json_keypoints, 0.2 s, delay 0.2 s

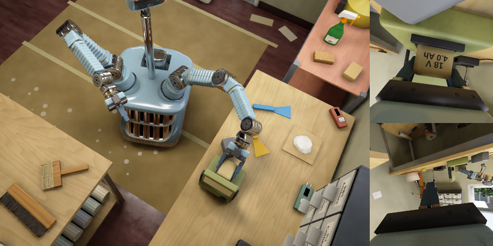R 481 12 114, 70 65 -31, -68 73 0, 0. L 641 501 93, 79 -32 -51, 37 93 0, 70. Camera 1085 337 1395, -44 -4 -90, -16 99 4
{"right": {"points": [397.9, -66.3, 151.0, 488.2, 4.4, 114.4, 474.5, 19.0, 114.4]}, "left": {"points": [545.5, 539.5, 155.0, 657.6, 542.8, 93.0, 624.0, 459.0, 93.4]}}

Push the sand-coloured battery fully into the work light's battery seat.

{"right": {"points": [397.7, -66.8, 150.6, 488.0, 3.9, 114.1, 474.3, 18.6, 114.0]}, "left": {"points": [547.3, 538.6, 136.5, 656.4, 537.3, 72.4, 626.4, 462.7, 73.4]}}
